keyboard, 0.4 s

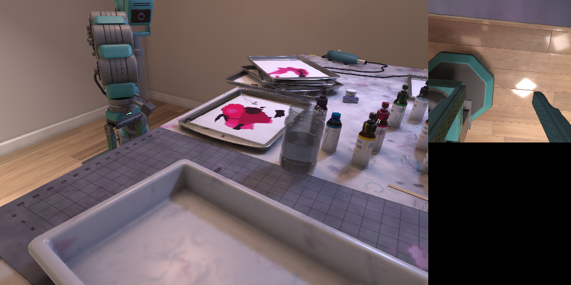R -222 409 699, 0 100 0, -53 0 -85, 80. Camera 1178, 1 46 89, 100 -2 0

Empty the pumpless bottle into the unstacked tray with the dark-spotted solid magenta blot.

> r35
